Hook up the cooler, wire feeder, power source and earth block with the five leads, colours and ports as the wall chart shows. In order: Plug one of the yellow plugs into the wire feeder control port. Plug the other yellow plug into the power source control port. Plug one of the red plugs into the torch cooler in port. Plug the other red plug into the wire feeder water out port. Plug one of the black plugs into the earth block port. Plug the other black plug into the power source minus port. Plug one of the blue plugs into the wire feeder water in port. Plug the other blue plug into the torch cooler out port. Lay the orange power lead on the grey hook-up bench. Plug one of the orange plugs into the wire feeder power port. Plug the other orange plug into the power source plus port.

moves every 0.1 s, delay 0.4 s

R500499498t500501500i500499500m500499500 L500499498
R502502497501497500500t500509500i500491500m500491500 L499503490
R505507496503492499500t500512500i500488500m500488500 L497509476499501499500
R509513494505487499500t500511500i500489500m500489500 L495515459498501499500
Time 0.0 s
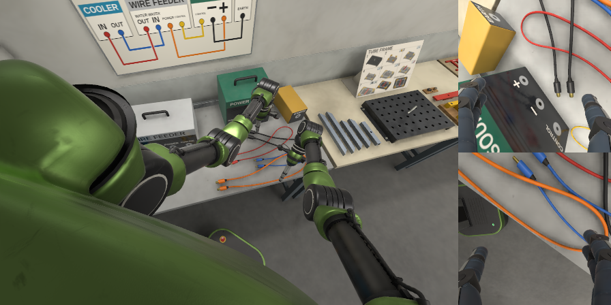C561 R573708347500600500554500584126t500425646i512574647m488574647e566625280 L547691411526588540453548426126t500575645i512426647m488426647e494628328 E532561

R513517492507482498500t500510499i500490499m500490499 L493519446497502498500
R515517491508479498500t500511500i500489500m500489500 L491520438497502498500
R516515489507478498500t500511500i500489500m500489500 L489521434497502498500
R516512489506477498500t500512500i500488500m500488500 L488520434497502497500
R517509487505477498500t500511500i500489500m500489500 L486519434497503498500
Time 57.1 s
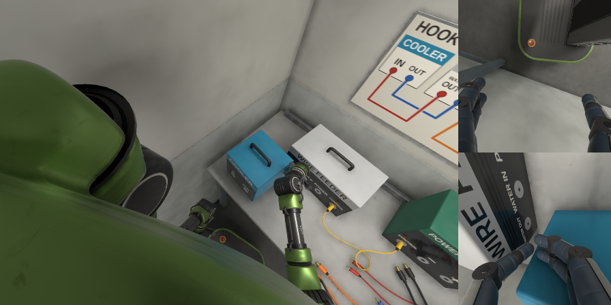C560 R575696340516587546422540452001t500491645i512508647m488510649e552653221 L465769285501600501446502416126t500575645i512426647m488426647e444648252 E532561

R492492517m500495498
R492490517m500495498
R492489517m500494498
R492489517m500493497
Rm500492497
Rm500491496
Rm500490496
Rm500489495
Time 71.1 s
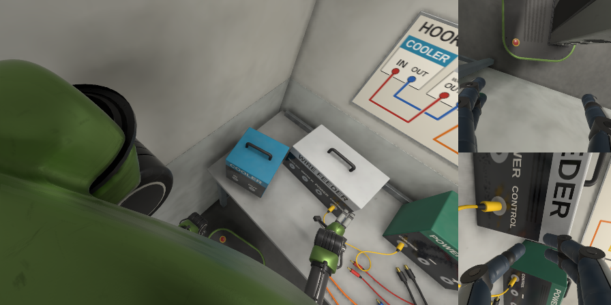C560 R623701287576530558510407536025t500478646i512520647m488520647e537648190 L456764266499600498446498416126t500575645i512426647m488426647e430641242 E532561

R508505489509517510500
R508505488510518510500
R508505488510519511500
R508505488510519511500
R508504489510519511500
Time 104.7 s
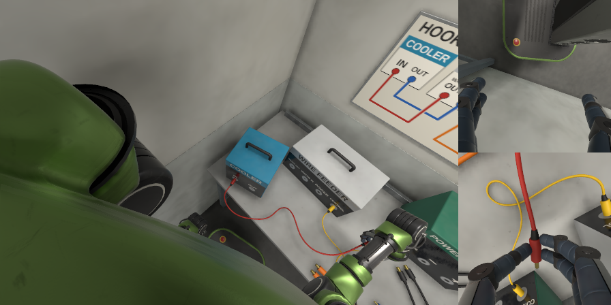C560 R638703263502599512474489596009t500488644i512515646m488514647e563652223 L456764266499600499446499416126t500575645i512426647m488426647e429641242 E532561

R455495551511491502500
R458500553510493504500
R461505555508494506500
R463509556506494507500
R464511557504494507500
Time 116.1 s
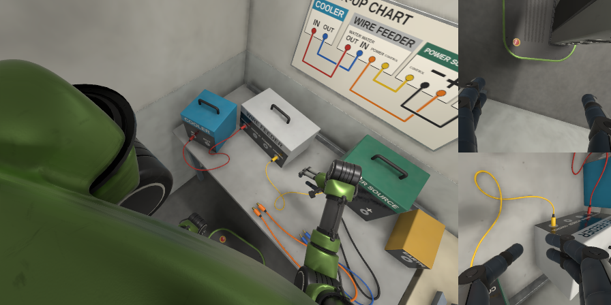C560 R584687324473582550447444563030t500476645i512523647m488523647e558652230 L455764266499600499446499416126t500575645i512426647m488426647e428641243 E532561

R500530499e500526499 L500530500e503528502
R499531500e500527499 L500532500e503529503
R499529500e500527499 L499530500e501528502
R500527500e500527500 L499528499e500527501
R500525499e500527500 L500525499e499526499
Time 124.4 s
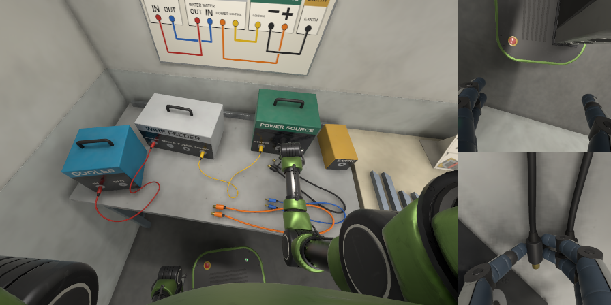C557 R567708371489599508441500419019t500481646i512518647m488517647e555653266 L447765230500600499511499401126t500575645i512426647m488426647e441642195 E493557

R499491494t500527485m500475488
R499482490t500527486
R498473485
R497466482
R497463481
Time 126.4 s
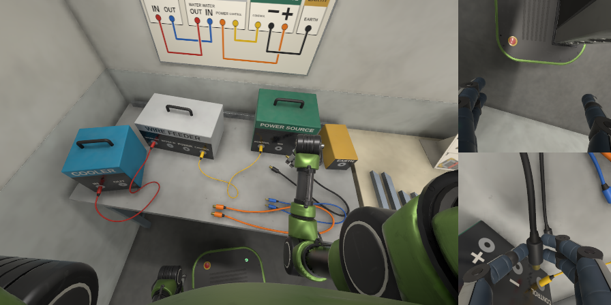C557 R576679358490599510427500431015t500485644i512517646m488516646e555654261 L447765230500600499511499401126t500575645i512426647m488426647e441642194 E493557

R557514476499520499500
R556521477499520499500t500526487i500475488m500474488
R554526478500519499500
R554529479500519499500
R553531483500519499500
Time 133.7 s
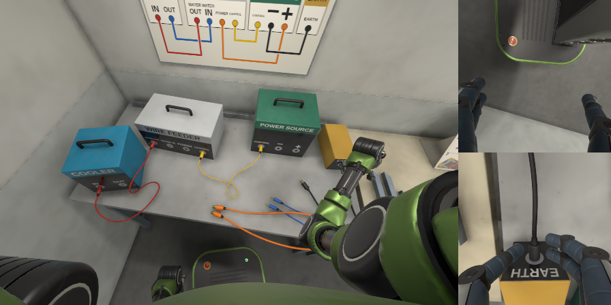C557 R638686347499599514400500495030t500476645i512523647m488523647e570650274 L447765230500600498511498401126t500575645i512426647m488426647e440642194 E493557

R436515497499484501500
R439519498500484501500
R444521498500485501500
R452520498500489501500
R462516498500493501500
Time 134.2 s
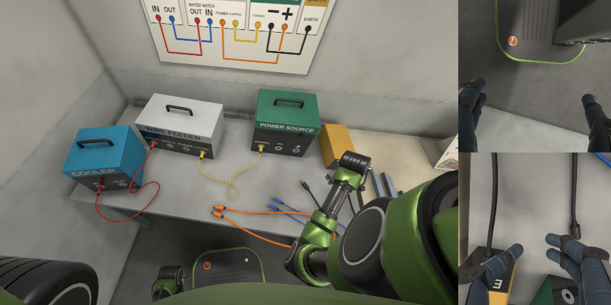C557 R613687338496599513405501469030t500476645i512523647m488523647e555654254 L447765230500600499511499401126t500575645i512426647m488426647e441642194 E493557

R477510499
R489506499
hold
hold
hold
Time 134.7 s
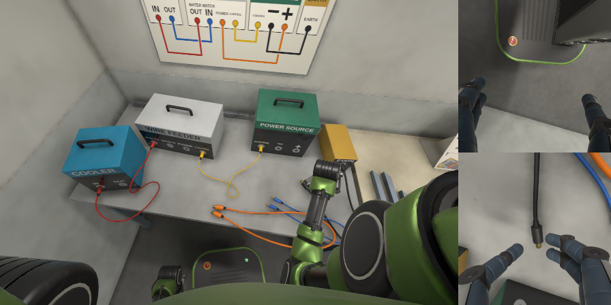C557 R595694337494599512411500455030t500476645i512523647m488523647e551654245 L447765230500600499511499401126t500575645i512426647m488426647e441642195 E493557

hold
R501506501
R501513502501499499500
R502520502501498499500
R502523502
R502523501
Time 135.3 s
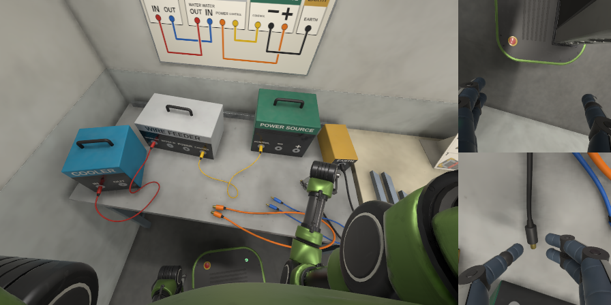C557 R593695337493599512411499455030t500476645i512523647m488523647e550653243 L447765230500600499511499401126t500575645i512426647m488426647e441642195 E493557

R501521501500499500500
R500517500
R500512500
R500507500
hold
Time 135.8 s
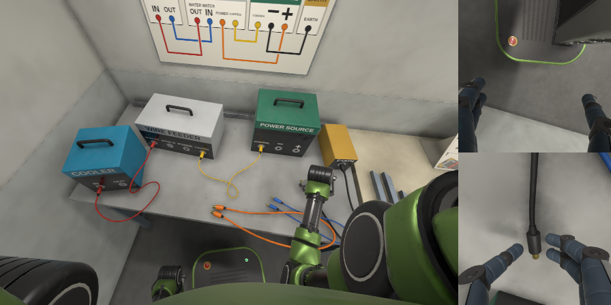C557 R594704338494599512412500453030t500476645i512523647m488523647e550653243 L447765230500600499511499401126t500575645i512426647m488426647e441642195 E493557

hold
hold
Rt500504500i500495500m500495500
hold
Rt500504500m500495500
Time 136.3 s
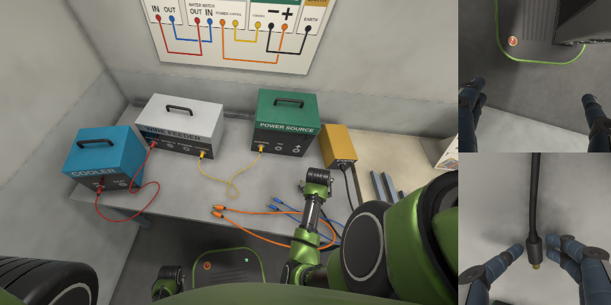C557 R594708338494599512412500453030t500476645i512523646m488523647e550653243 L447765230500600499511499401126t500575645i512426647m488426647e441642195 E493557

Rt500504500i500495500m500494500
Rt500504500i500496500m500495500
Rt500499500i500495500m500494500
Rt500505498i500496499m500495498
Rt500518492i500487495m500486494
Rt500529485i500480491m500479490
Rt500531483i500478489m500477488
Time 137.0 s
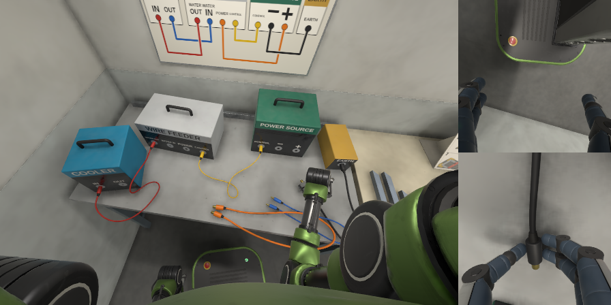C557 R594708338494599512412500453019t500481646i512517647m488516647e550653243 L447765230500600499511499401126t500575645i512426647m488426647e441642195 E493557

R500496500i500477489m500476488
R500491500t500528485
R500482500
R499473499
R499467500
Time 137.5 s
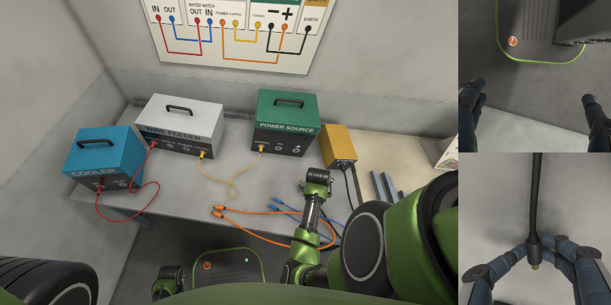C557 R594708338494599512412500453015t500483644i512516646m488515647e550653243 L447765230500600499511499401126t500575645i512426647m488426647e441642195 E493557

R499464500
R500470500
R500481500
hold
hold
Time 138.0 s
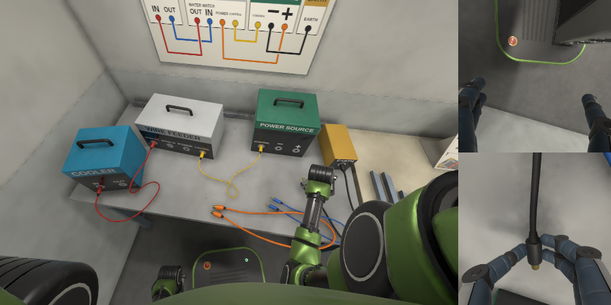C557 R594700338494599513412500453015t500483644i512516646m488515646e550653243 L447765230500600499511499401126t500575645i512426647m488426647e441642195 E493557

R500499499
hold
R498499500500501500500
R489499506500505500500
R478498513500510500500
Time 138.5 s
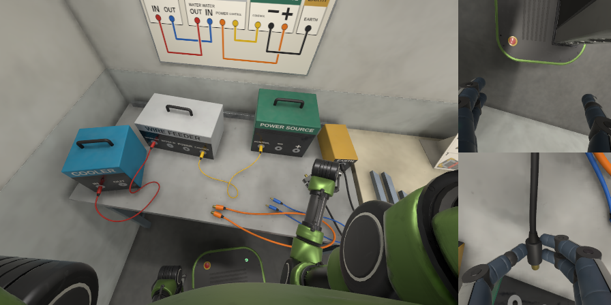C557 R594693338494599512412500453015t500483644i512516646m488515646e550653244 L447765230500600499511499401126t500575645i512426647m488426647e441642194 E493557

R465498521500516500500
R457498526499520500500
R453498530499522500500
R452497534500523500500
R451497541501523500500
R453499546500523500500
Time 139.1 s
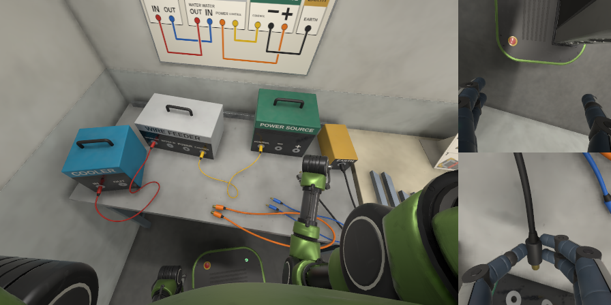C557 R585692344496599513406500467015t500483644i512515646m488515646e553654248 L447765230500600499511499401126t500575645i512426647m488426647e440642195 E493557

R463504545499522501500t500512495i500489496m500488495 L499500501
R474506544499520501500t500487509i500508506m500507506
R486504530500514501500t500489509i500506506m500505506
Rt500492507i500503504m500503504
R499500503t500499503i500499502m500499502
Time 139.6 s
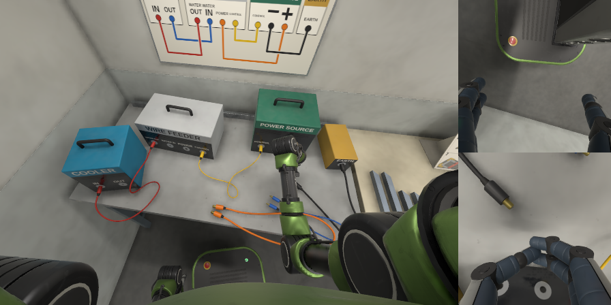C557 R566693359501599513400501500000t500499637i512502641m488502641e553653267 L447765230500600498511498401126t500575645i512426647m488426647e441642194 E493557

Rt500503501i500496500m500498500
Rt500505500i500497500
Rt500510495i500492496m500491496
R503498495500497500500t500505496i500497497m500496497
R508495489500492500500t500493499i500508500m500507500
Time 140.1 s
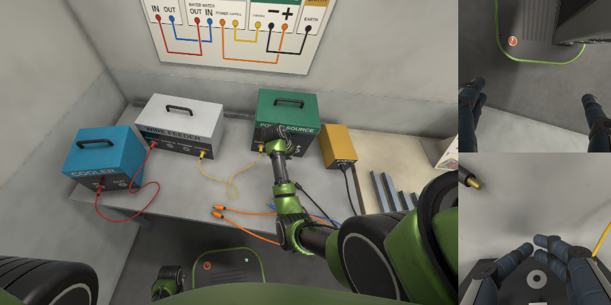C557 R562694367502599513401500512000t500490646i512506647m488506647e552651277 L447764230500600499511499401126t500575645i512426647m488426647e440642194 E493557

R513492481500487500500t500483501i500518501m500518501
R517490475501483500500t500482502i500519502m500519501
R520490472501480500500
R522492471501479500500m500507500
R522495470500479500500
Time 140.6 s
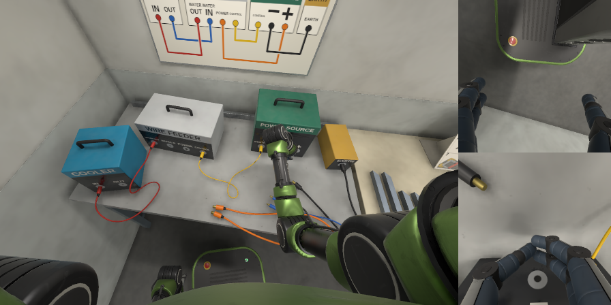C557 R564693365501599513400500507000t500492644i512506645m488506646e552651276 L447764230500600498511498401126t500575645i512426647m488426647e441642194 E493557

R522498470500479500500
R522501470500479500500
R522504470501479500500
R521507472501479500500
R520510473501480499500
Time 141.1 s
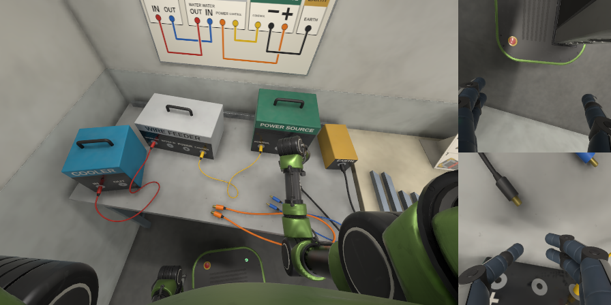C557 R572690354497599513402499478030t500476645i512523647m488523646e554654261 L447764230500600499511499401126t500575645i512426647m488426647e441642194 E493557

R518511476501485499500
R516512478501490500500
R512509484
R507505491500498500500
hold
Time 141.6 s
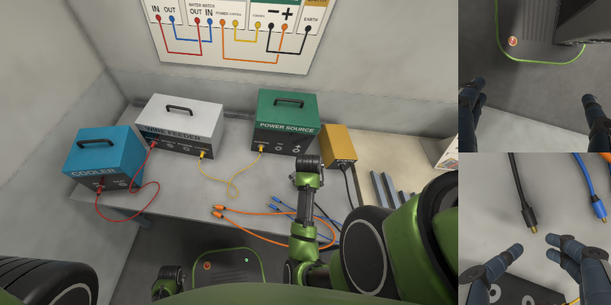C557 R582693341493599512415500448030t500476645i512523647m488523646e552653243 L447764230500600499511499401126t500575645i512426647m488426647e440642195 E493557

R500501499
hold
hold
hold
R501509501502495501500
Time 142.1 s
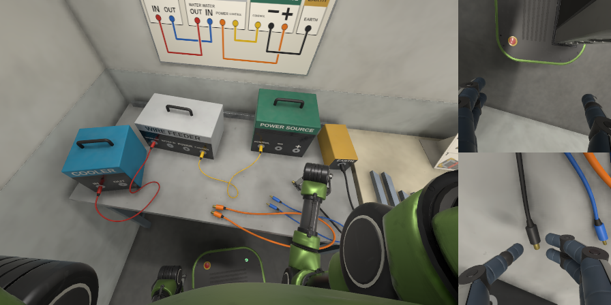C557 R585695337492599512417500444030t500476645i512523647m488523646e550653240 L447764230500600499511499401126t500575645i512426647m488426647e440642195 E493557

R501519502503490503500
R502526502505487504500
R502528502505488504500
R501524501504491502500
R500519500
R500511500
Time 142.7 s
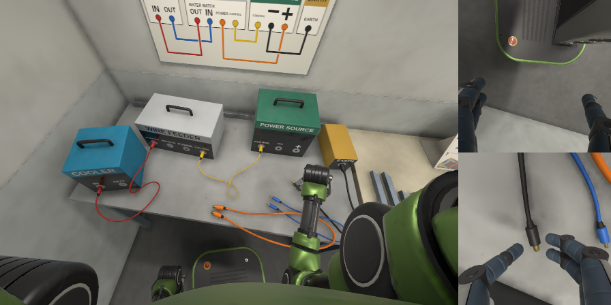C557 R585698338490599513420500440030t500476645i512523647m488523646e549653239 L447764230500600499511499401126t500575645i512426647m488426647e441642194 E493557

R500505500500500500500
R500501500
hold
hold
hold
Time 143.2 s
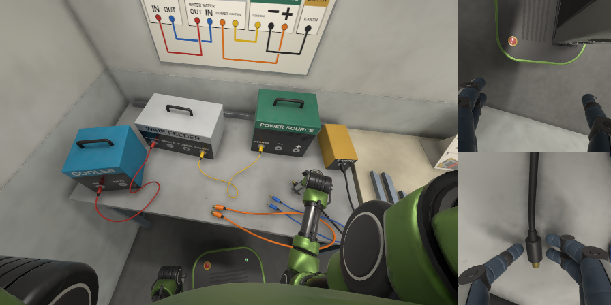C557 R585708338485598515428500431030t500476645i512523647m488523646e548652238 L447764230500600499511499401126t500575645i512426647m488426647e440642194 E493557

Rt500504500i500496500m500496500
Rt500505500i500495500m500495500
Rt500505500i500495500
Rt500505500i500495500m500495500
Rt500505500i500495500m500495500
Rt500500499i500495500m500498500
Rt500506497i500495498m500496498
Rt500518492i500487495m500486495
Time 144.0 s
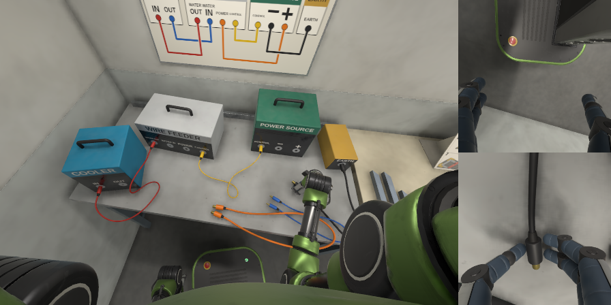C557 R585708338485598515427500431022t500480645i512519647m488519646e548653238 L447764230500600499511499401126t500575645i512426647m488426647e441642195 E493557

R500501500t500529485i500479490m500478490
Rt500531483i500476489m500476489
R500499500t500529484
R500494500
R500487500t500528485
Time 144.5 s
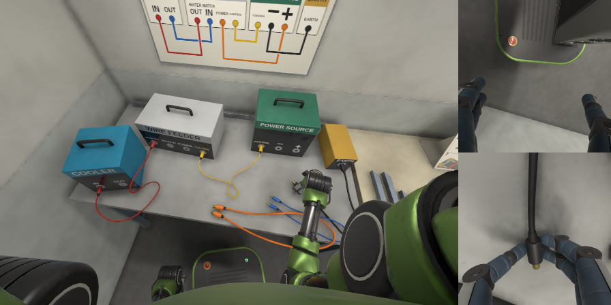C557 R585708338485598515427500431016t500483645i512516646m488516646e548653238 L447764230500600499511499401126t500575645i512426647m488426647e441642195 E493557

R500477500i500476488
R500470500
R500465500
R500466500
R500475500
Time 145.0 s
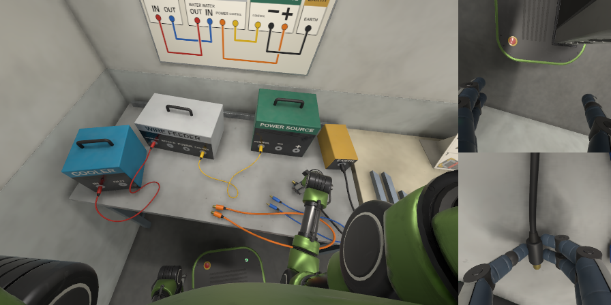C557 R585705338485598515427500431015t500484644i512516646m488516646e548653238 L447764230500600499511499401126t500575645i512426647m488426647e440642194 E493557

hold
hold
hold
hold
hold
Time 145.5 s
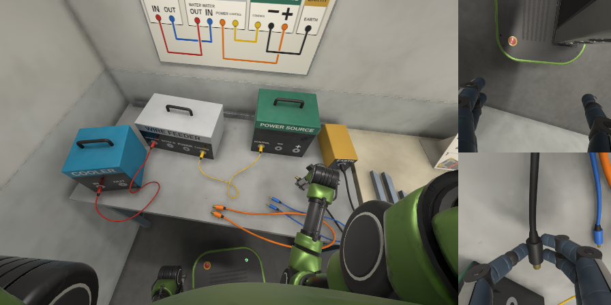C557 R585694338486598516427500431015t500484644i512516646m488516646e548653239 L447764230500600499511499401126t500575645i512426647m488426647e440642195 E493557

hold
hold
R499500500
Rt500527486i500475488m500475488
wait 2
R494498506500505500500
R488496511499511500500
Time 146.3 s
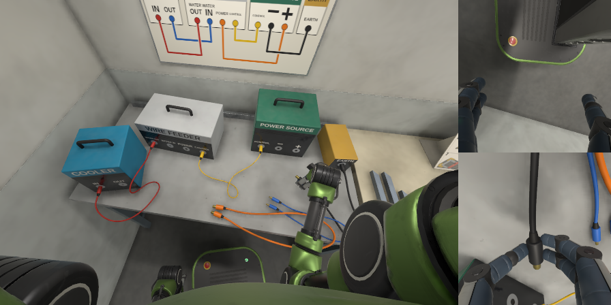C557 R585693338485598515427500431015t500484644i512516646m488516646e548653239 L447764230500600499511499401126t500575645i512426647m488426647e440642194 E493557

R483495516498516499500
R480494518498519499500
R479493520499519499500
R480493520499518500500
R484494516500512500500t500529484i500477489m500476489
